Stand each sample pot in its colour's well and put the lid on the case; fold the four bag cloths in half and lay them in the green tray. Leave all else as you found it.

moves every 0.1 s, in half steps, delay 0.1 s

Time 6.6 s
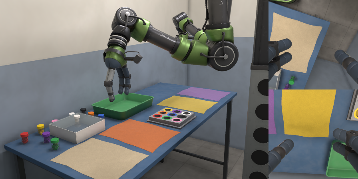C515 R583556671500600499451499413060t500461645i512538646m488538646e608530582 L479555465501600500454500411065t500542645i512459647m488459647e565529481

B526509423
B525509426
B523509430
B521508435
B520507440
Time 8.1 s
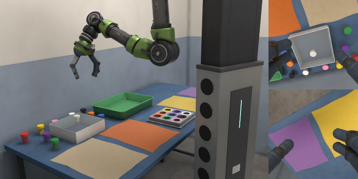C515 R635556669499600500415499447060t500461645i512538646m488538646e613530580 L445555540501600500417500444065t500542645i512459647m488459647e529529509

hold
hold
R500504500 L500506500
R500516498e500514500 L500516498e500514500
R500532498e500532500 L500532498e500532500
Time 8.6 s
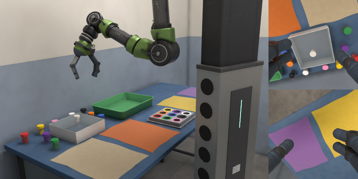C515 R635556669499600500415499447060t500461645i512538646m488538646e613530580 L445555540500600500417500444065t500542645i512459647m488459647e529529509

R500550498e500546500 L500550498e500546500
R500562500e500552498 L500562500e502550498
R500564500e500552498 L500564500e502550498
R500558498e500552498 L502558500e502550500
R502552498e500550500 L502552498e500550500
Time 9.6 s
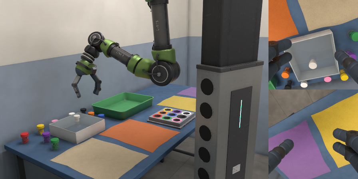C515 R635579669499600500415499447060t500461645i512538646m488538646e613552579 L445578540500600500417500444065t500542645i512459647m488459647e529551509

hold
hold
hold
E505500
E525501
E556503
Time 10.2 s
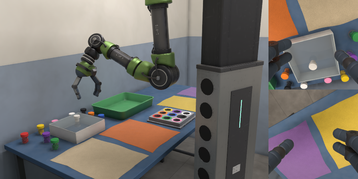C515 R635579669499600500415499447060t500461645i512538646m488538646e613553580 L445578540500600500417500444065t500542645i512459647m488459647e529553509

E590505
E616507
R500502498 E629508
E625507
E606506
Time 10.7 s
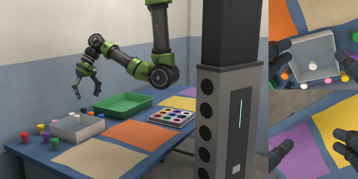C515 R635579669499600500415499447060t500461645i512538646m488538646e613553580 L445578540501600500417500444065t500542645i512459647m488459647e529553509

E573504
hold
hold
hold
hold
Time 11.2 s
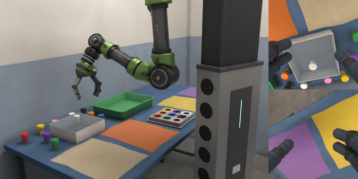C515 R635579669499600500415499447060t500461645i512538646m488538646e613553580 L445578540501600500417500444065t500542645i512459647m488459647e529553509

hold
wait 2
L503510513503506500500t500495500i500505500m500505500
L505516532504512502500
L507526558507522502500t500495500i500505500m500505500
L508534578510528503500t500495500i500505500m500505500
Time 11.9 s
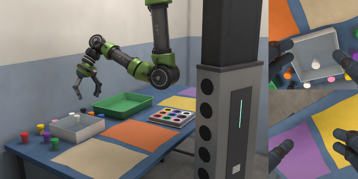C515 R635579669499600500415499447060t500461645i512538646m488538646e613553580 L445580543500600501415501448058t500538645i512463647m488463647e529553509

L509540592512534503500t500497500i500502500m500502500
L510542599514538504500t500490498i500508499m500508499
L509544602514538504500t500497500i500502500m500502500
L509544602515538503500t500491499i500507499m500507499
L509544602515538503500t500503501i500499500m500499500
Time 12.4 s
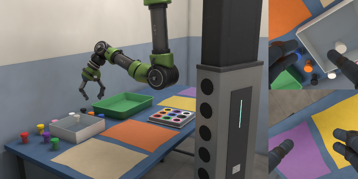C515 R635579669499600500415499447060t500461645i512538646m488538646e613553580 L447588564499600509404501472044t500530645i512469646m488469646e527553508

L511546601515538503500
L511550598514538504500i500497501m500497501
L509556589512534503500
L509564572510528503500
L506570556507522502500
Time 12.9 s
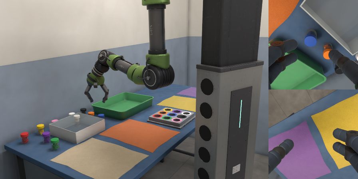C515 R635579669499600500415499447060t500461645i512538646m488538646e613553580 L449599586501598518400501500048t500533645i512468647m488468647e523553510

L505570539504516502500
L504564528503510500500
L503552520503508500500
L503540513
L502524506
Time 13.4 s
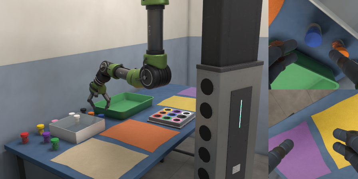C515 R635579669499600500415499447060t500461645i512538646m488538646e613553580 L450613594502598520401500510048t500533645i512468647m488468647e520554513

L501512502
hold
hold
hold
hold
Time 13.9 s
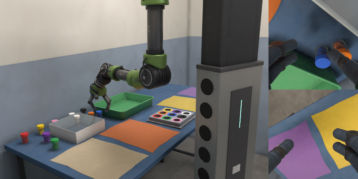C515 R635579669499600500415499447060t500461645i512538646m488538646e613553580 L450615594502598521401500511048t500533645i512468647m488468647e520554514

L498502504500506500500t500499500i500501500m500501500
L496502511500512500500
L492502516500520500500
L490500520500522500500
L490500523500524500500
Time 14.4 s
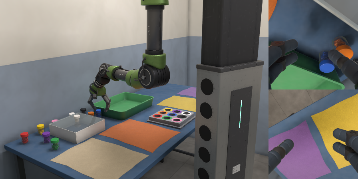C515 R635579669499600500415499447060t500461645i512538646m488538646e613553580 L449615596504598520402500518046t500532645i512468647m488468647e519554515

L492500522500524500500
L492502522500524500500
L492500522500524500500
L492502522500524500500
L492502522500524500500
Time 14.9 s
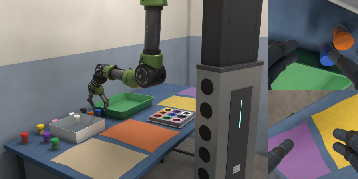C515 R635579669499600500415499447060t500461645i512538646m488538646e613553580 L448615601508598519407500536046t500532645i512469647m488469647e516553519

L490500523500524500500
L492502522500524500500
L492504522503524500500
L494512518503520500500
L496528511500514500500
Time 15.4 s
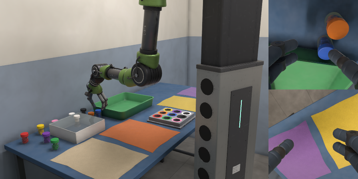C515 R635579669499600500415499447060t500461645i512538646m488538646e613553580 L446615607511598517415500553046t500532645i512469647m488469647e512553523

L497542505
L498546501
L502540499
L503528498
L506526495t500502501
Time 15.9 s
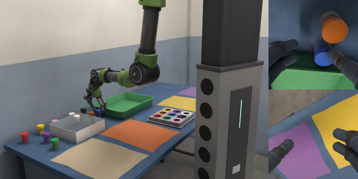C515 R636579669499600500415499447060t500461645i512538646m488538646e613553579 L444621608510598518417498556044t500530644i512469647m488469647e510552525

Lt500503502
Lt500504502
hold
L506522495t500507503i500499500m500499500
L506510495
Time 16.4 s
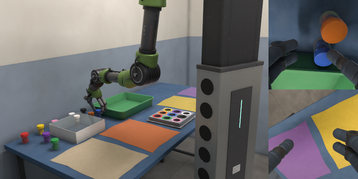C515 R636579669499600500415499447060t500461645i512538646m488538646e613553579 L444621608509598519417497556045t500530644i512469647m488469647e510553525

L505496496t500507503
L500480497t500506502
L496466498498498497500
L485466497499492498500t500499499
L478480492499486498500t500496499
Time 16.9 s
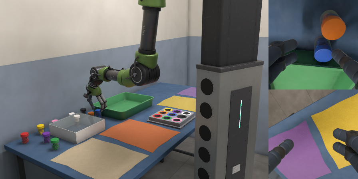C515 R635579669499600500415499447060t500461645i512538646m488538646e613554580 L444617608511598517417500555053t500538647i512468647m488468647e510553525

L471494490499482498500t500496499
L466500489500480500500t500498499
L466502489500478500500t500499499
L469502489500480500500
L474502490500484500500
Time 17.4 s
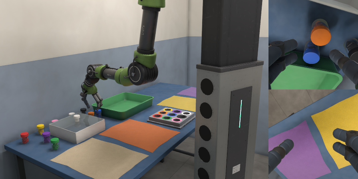C515 R635579669499600500415499447060t500461645i512538646m488538646e613553580 L437615606509598519410500543049t500534646i512468647m488468647e508552526

L481502492500488500500
L489502496500492500500
hold
hold
hold
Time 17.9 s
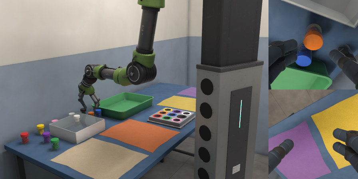C515 R635579669499600500415499447060t500461645i512538646m488538646e613553580 L434615605508598519407501536049t500534645i512468647m488468647e507552527

hold
L500506500
L500512500501500502500
L500516500
L500516500
L500514500
L502514499
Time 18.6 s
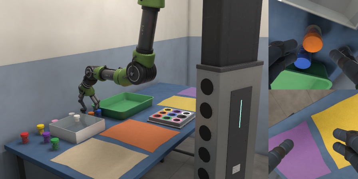C515 R635579669499600500415499447060t500461645i512538646m488538646e613553580 L434618605507598519407500536049t500534645i512468647m488468647e507552528

L502516499
L502516499
L500516500
L502516499
L502516499
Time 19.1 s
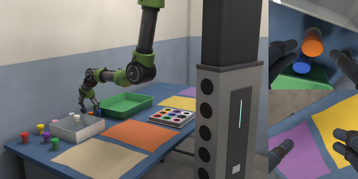C515 R635579669499600500415499447060t500461645i512538646m488538646e613553580 L434620605507598519407500536049t500534645i512468647m488468647e506552528

L502516499
L500514500
L499510498
L500506497
hold
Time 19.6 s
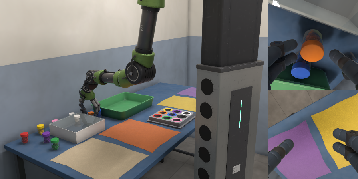C515 R635579669499600500415499447060t500461645i512538646m488538646e613553580 L434623606507598520407500536049t500534645i512468647m488468647e506552528

hold
hold
Lt500497500i500504500m500504500
Lt500495500i500505500m500505500
Lt500495500i500505500m500505500
Lt500495500i500506500m500506500
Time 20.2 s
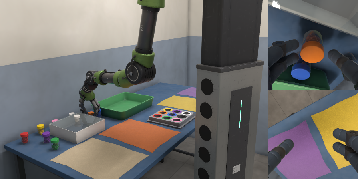C515 R635579669499600500415499447060t500461645i512538646m488538646e613553580 L434624605507598520407500536042t500531645i512471647m488471647e506552528

Lt500495500i500506500m500506500
Lt500495500i500506500m500506500
Lt500495500i500506500m500506500
Lt500499500i500501500m500506500
Lt500498499i500502499m500502499
